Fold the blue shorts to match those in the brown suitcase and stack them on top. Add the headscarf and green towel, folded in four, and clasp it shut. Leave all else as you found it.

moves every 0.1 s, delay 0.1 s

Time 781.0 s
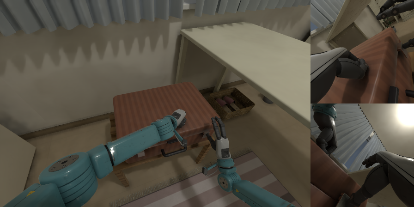C547 R565632336486509599499400509096t514486622i521606624m504606625e600604243 L530637346519595526452532418000t534432598i520458563m505460564e453583271 E486547

R499501509
R499501510t506509503
R499500510 L498520499
R498500510t507509503
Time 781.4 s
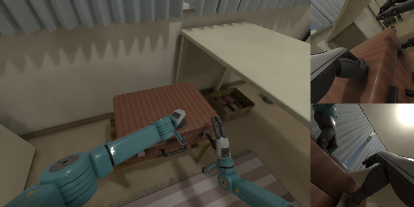C547 R565633336486510599498401510096t513487622i521606624m504606625e600604243 L530637346519595526452532418000t534432598i520458563m505460564e453583271 E486547

L499521499
R498500510t508510503
hold
R498500510
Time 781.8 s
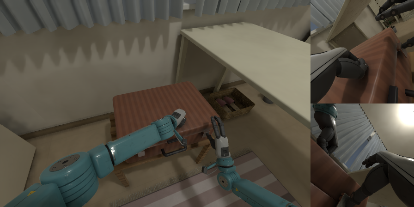C547 R565632337486510599498401510096t513486622i521606624m504606625e599604244 L530637346519595526452532418000t534431597i520458563m505460564e454583271 E486547

Rt509511503
hold
Rt510512503 Lt501512509
hold
Rt510513504 Lt502513509
R498500509t511514504
Rt511513504
Rt511512503 Li500500501
hold
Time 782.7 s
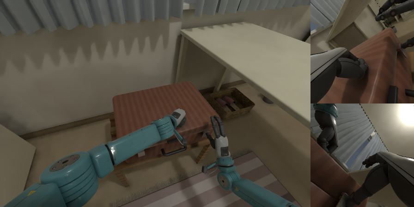C547 R565633337486511598498401511096t514487622i521606624m504606625e600604244 L530637347519595526452532418000t534431597i520457563m505460564e454583271 E486547

Rt511511503
Rt511511503 Li500500501
R498500509 Li500499500
Rt511510502 Lt502514510i499500500
Rt511509502 Li500501500
R498500509504500502500 Li500501500
R499500505t511508502
R500500500t511506501
R501500495t510505501
R501501491t509505501
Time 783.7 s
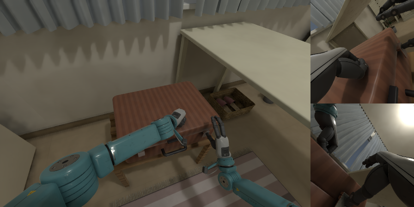C547 R566632336486510599498400509096t520489623i521606624m504606625e600604243 L531637346519595526452532418000t534432597i520457563m505460564e454583271 E486547

R502502489
R502502488t494498500
R502502487t490496500
R502503487t490496499e501499489
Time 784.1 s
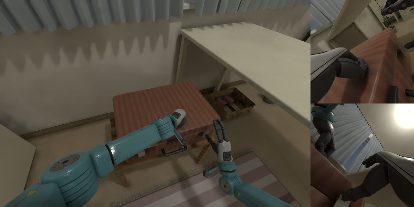C547 R566632331486507599499400507096t523491624i521606624m504606625e601603240 L531637346519595526452532418000t534432597i520457563m505460564e454583271 E486547

R503503488 Lt502514511
R502502488t498499500
R502502491t499499500
hold
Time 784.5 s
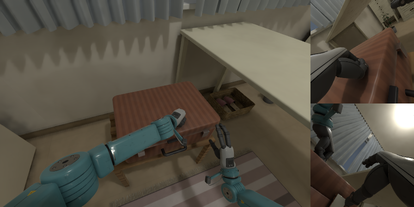C547 R567632325486507599499400507096t516488623i521606624m504606625e602603236 L530637346519595526452532418000t534432597i520457563m505460564e454583271 E486547

hold
hold
R500502497 L497506494
R500502493 L496491492
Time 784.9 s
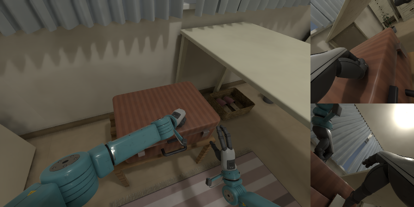C547 R567633325486507599499400507096t515488623i521606624m504606625e602603236 L530637346519595526452532418000t534432597i520457563m505460564e454583271 E486547

R500500491 L495477492e481492508
R499499490 L494469491502499501500e478486510
R498500490499500500500 L486477484503497500500t499494497e473498501
R497500489497500499500 L479487477505495499500t499491495
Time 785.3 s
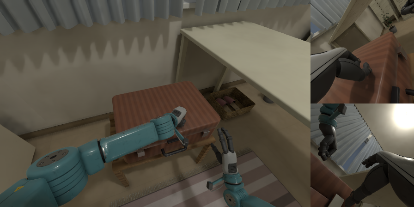C547 R567632320486507599499400507096t515488623i521606624m504606625e603602233 L528628342516595527453531418000t536445608i520457563m505460564e446580273 E486547

R497500489497500499500 L474491474507494498500t499491495
R497500489497500500500 L474491474507494498500
R496500489497500500500 L474492475506493498500t499497498
R496500489497500500500 L474493475506493499500
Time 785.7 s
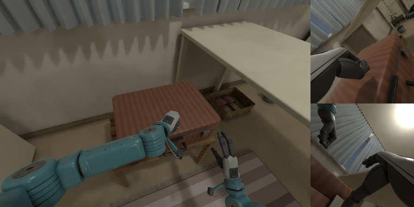C547 R566632316486511598499401511096t515488623i521606624m504606625e605600229 L518623332516592537460540417000t535436603i520457563m505460564e432587267 E486547

R497500489497500499500 L474493474507494499500
R497499489497500499500 L475493474507494498500
R496499489497500499500 L474495475507493498500
R495500490498500500500 L472496477507493499500
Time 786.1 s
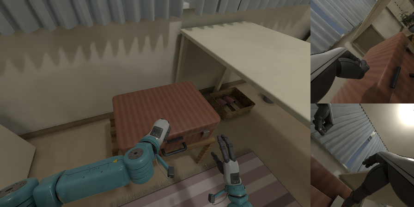C547 R564632311487516598498401516096t515488623i521606624m504606625e607598226 L507619321514587547469549419000t534435602i520457563m505460564e422594257 E486547

R494501491498500500500 L470498479507493499500e478508476
R494500491498500500500 L470500480508492499500e479507475
R494500491498500500500 L469501480509492499500e480507473
R493500491498500500500 L469501480509492499500e481506471
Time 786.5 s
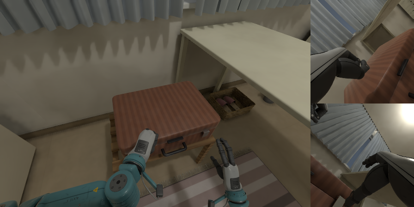C547 R562632307487519597497402519096t515488623i521606624m504606625e607597223 L494617312510581558479559422000t534435602i520457563m505460564e413598246 E486547

R493500492498500500500 L469501480508492499500e482504472
R493500491498500499500 L469501480508492499500e483501472
R493501491498500499500 L469502481508492498500e483500473
R494500492498499500500 L471501482508492499500e485499475
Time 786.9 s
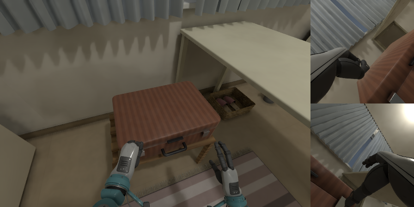C547 R558632302487523597497403522096t515488623i521606624m504606625e607596219 L479617303504571570491570429000t534435602i520457563m505460564e402599231 E486547

R496500495 L482501489505495500500
R499500498 L494500496502498500500
L500501500
hold
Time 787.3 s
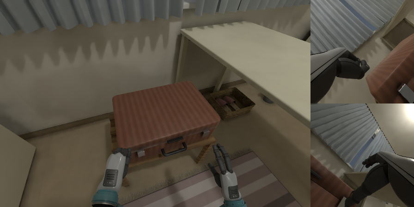C547 R557632301486524596497403524096t515488623i521606624m504606625e607595219 L472617299500567574495574433000t534435602i520457563m505460564e400599227 E486547

hold
hold
R500500500 L500501501
R500499499
hold
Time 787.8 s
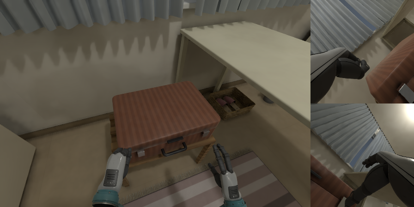C547 R557631300486524596497403524096t515488623i521606624m504606625e607595218 L472617299500567574495574433000t534435602i520457563m505460564e400599227 E486547

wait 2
Lt500501502i500501503m500500501
Lt499512511i500506525m500501513
Lt496534522i501490552m500489541
Lt485563521i502453559m499459557
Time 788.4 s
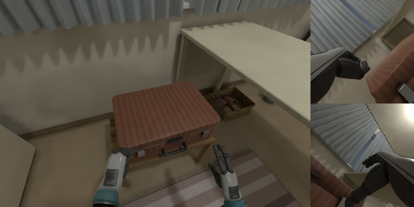C547 R557631300486524596497403524096t515488623i521606624m504606625e607595218 L472617300500567574495574433000t535448614i520464586m505462579e400599227 E486547

Lt484558512i504437541m499436547
Lt487542501i500445511m499444523
Lt492523495i499472497
Lm500488499
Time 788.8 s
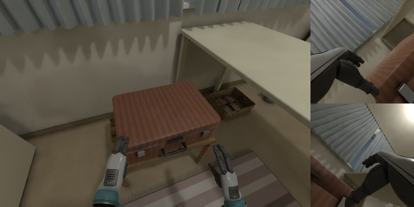C547 R557631300486524596497403524096t515488623i521606624m504606625e607595218 L472617300500567574495574433087t519504626i522401626m504401627e400599227 E486547

Lm500495499
hold
R500499500 L500499500
R500495500e501496502 L500494500e505501484
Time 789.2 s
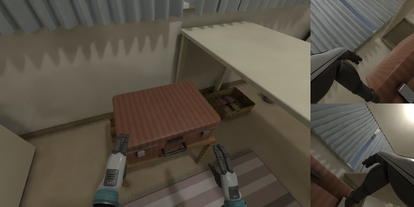C547 R557631300486524596497403524096t515488623i521606624m504606625e608595218 L472617299500567574495574433096t516512623i521395624m504394625e400599227 E486547

R500488500e503489505 L500487500501500500500e510499471
R500481500e505483506 L500481499e512493468
R500476500500500500500e506480505 L500477499e513489470
R500473500e506478503 L500473500e514488473
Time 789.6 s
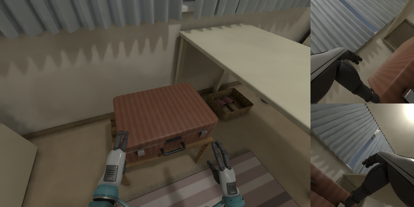C547 R556631304486524596497403523096t515488623i521606624m504606625e609596224 L471616303500566575495575434096t516512623i521395624m504394625e404604219 E486547

R500474500e505479502 L500474500e513486478
R500478500500500500500e502481501 L500478500e511485482
R500481500e500483501 L500481500e510484485
R500481500e500482500 L500481500e510484486
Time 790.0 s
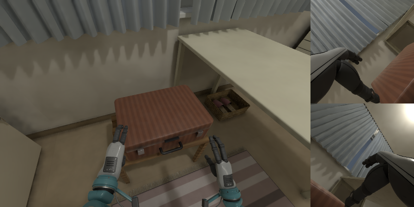C547 R555630309486523596497403523096t515488623i521606624m504606625e609597229 L470615308500566575495575434096t516512623i521395624m504394625e406607217 E486547

R500480500e501481500 L500480500e511484486
R500480500e501481500 L501480499e511484486
R500481500e500482499 L500481499e511484486
R500481500e501481499 L500480500e513484486
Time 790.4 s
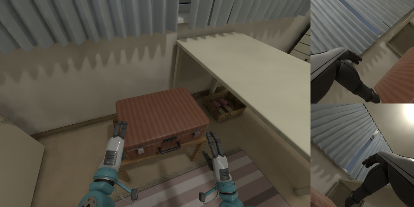C547 R554631315486523596497403523096t515488623i521606624m504606625e608597234 L469616313500566575495575434096t516512623i521395624m504394625e411609215 E486547

R500480500e500481500 L500480500e514484486
R500480500e501480500 L500480500e516484485
R500481499e500481500 L500482500e519485483
R500485499e498482499 L500486500e521485482
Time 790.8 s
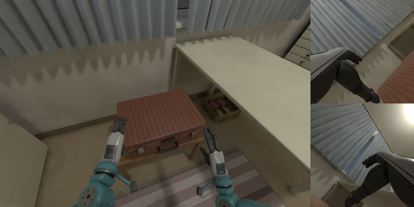C547 R552631319486523596497403523096t515488623i521606624m504606625e608599239 L468617318500566575495575434096t516512623i521395624m504394625e416612213 E486547

R500491500499500500500e497487500 L500491500499500500500e522489483
Re499494501 L500498500e519497487
Le510502493
hold
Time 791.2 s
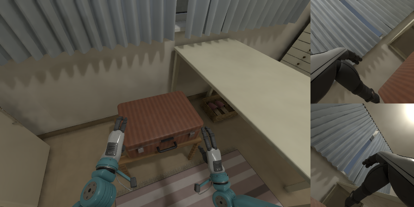C547 R552634321486524596497403524096t515488623i521606624m504606625e606600242 L467620320500567574495574433096t516512623i521395624m504394625e422614210 E486547

R500499500 L500498500
hold
R500500500
hold
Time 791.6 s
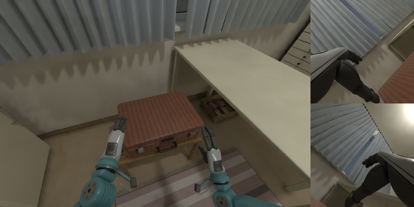C547 R552634321486524596497403524096t515488623i521606624m504606625e606600241 L467619320500567574495574433096t516512623i521395624m504394625e423614209 E486547

hold
hold
hold
hold
